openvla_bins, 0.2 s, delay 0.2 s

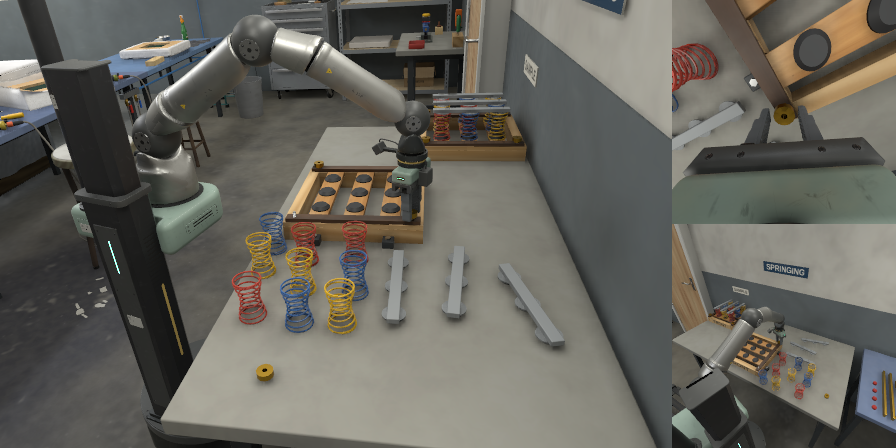R 178 -29 1168, 7 88 47, 54 -43 73, 39. Base. Camera 628, -6 -87 -48

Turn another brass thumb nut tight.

128 128 128 133 199 167 47 128 128 128
